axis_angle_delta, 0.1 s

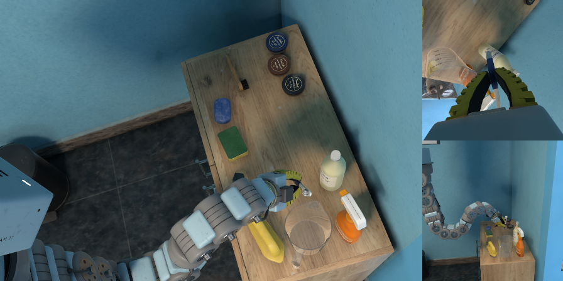R 652 124 225, 58 25 -77, 30 82 49, 11. Base. Camera 548 -215 1375, -5 41 -91, 95 -25 -17

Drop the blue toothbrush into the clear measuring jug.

position: 0.4 -2.4 1.6; rotation: -0.90 -0.23 0.36 9.7; gripper: 0.9
